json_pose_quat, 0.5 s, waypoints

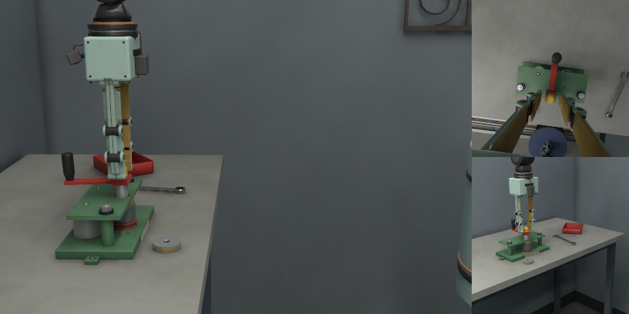R 566 -642 148, 0 0 -100, -81 -58 0, 48. Base. Camera 1315 198 440, -78 -58 -25, -60 80 0
{"arm": {"position": [0.566, -0.642, 0.148], "rotation": [0.001, -0.889, 0.457, 0.000], "gripper": 0.048}, "base": [0.000, 0.000, 0.000]}

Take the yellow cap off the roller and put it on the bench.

{"arm": {"position": [0.566, -0.643, 0.147], "gripper": 0.012}}
